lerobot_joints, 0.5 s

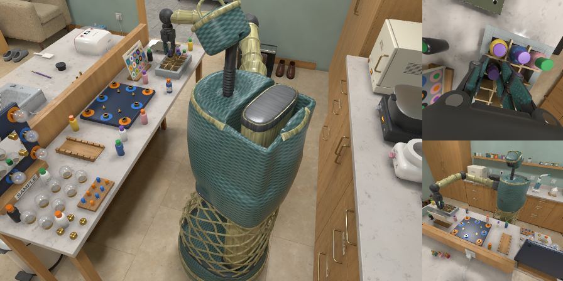R joints 109 56 70 86 97 86 -84, 830 -456 94, 5 -6 -100, -92 -38 -3, 30. Torso joints 558. Base. Camera -458 755 1015, 43 -57 -70, -78 -63 2
{"j1.pos": 109.3, "j2.pos": 56.0, "j3.pos": 70.2, "j4.pos": 85.7, "j5.pos": 96.6, "j6.pos": 86.1, "j7.pos": -84.4, "grip.pos": 27, "t1.pos": 558.0, "forward.pos": 0.0, "left.pos": 0.0, "turn_left.pos": 0.0}

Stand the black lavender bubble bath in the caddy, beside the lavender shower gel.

{"j1.pos": 110.3, "j2.pos": 55.9, "j3.pos": 72.0, "j4.pos": 85.6, "j5.pos": 96.9, "j6.pos": 88.7, "j7.pos": -84.3, "grip.pos": 27, "t1.pos": 559.2, "forward.pos": 0.0, "left.pos": 0.0, "turn_left.pos": 0.0}
